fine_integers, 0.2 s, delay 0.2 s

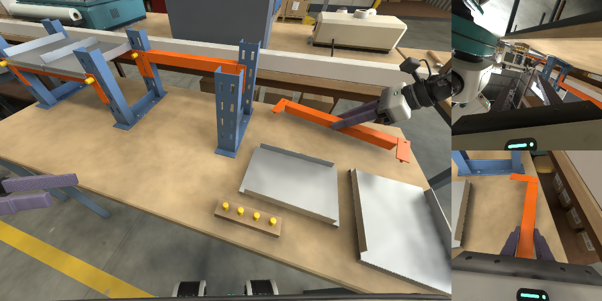R 582 -381 50, 39 51 -77, 80 -61 0, 36. L 305 310 128, 16 -98 -7, 86 17 -49, 59. Base. Head -1 49. Camera 149 -2 412, 66 -1 -76, -2 -100 0
58154,-38147,4953,-24209,-12024,-8771,3569,30506,30971,12838,8106,16722,-14174,5871,0,0,0,-169,8550

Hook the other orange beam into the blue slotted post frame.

56211,-34269,14559,-23590,-12015,-10114,2567,30435,31038,12821,8101,16712,-14176,5871,-4,1,0,-142,8543
